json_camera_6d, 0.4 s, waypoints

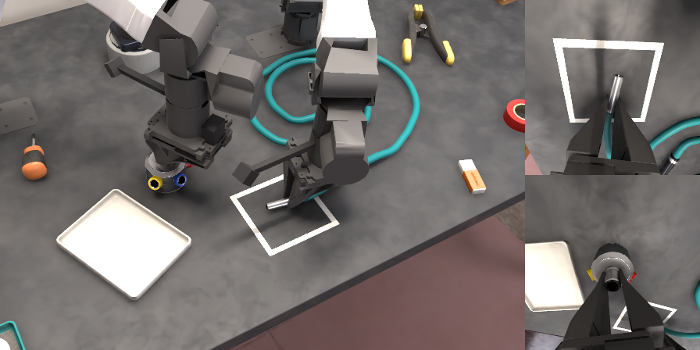R -144 -31 981, -6 63 77, 48 -66 58, 19. L 41 35 995, -9 61 79, -35 -76 54, 12. Camera 800, 6 -64 -77
{"right": {"position": [-0.144, -0.031, 0.981], "rotation": [-0.876, -0.407, 0.261, 0.479, -0.660, 0.579], "gripper": 0.019}, "left": {"position": [0.041, 0.035, 0.995], "rotation": [-0.932, 0.226, -0.284, -0.351, -0.762, 0.544], "gripper": 0.012}}

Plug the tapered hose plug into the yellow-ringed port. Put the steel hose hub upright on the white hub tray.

{"right": {"position": [-0.141, -0.047, 0.967], "rotation": [-0.889, -0.383, 0.251, 0.456, -0.692, 0.560], "gripper": 0.009}, "left": {"position": [0.047, 0.017, 0.972], "rotation": [-0.947, 0.119, -0.299, -0.284, -0.748, 0.600], "gripper": 0.002}}
